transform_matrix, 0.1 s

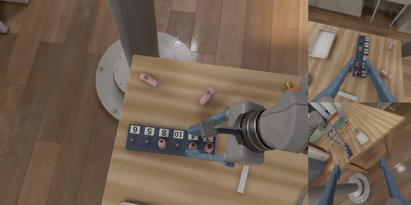R 537 -262 224, 18 73 -66, 78 -52 -36, 124. L 525 152 93, -9 -53 -84, -98 18 0, 29. Camera 649 101 734, -32 -4 -95, 5 100 -6
right matrix: 0.601 0.778 0.183 0.537 0.444 -0.516 0.732 -0.262 0.664 -0.359 -0.656 0.224; gripper: 0.124
left matrix: -0.150 -0.984 -0.095 0.525 -0.830 0.177 -0.529 0.152 0.537 -0.001 -0.843 0.093; gripper: 0.029

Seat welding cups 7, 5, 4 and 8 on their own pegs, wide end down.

left matrix: -0.149 -0.984 -0.096 0.524 -0.830 0.177 -0.529 0.151 0.537 0.000 -0.843 0.076
